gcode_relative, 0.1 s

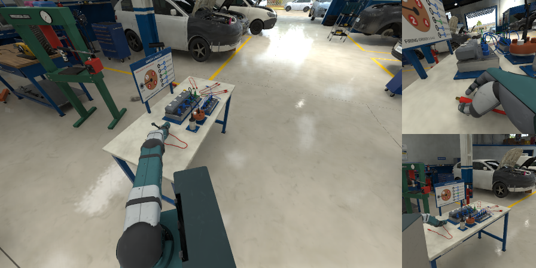R 49 -843 821, 51 -59 -62, -76 -65 0, 13, tips 15 27 124, 15 67 126, 6 44 74. Base. Head -103 45. Camera -78 93 1628, -16 -69 -71, -98 22 0

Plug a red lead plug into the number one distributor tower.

G91 G1 X0.2 Y-0.2 Z-1.8 A0.1 B0.1 C0.0 S13.4
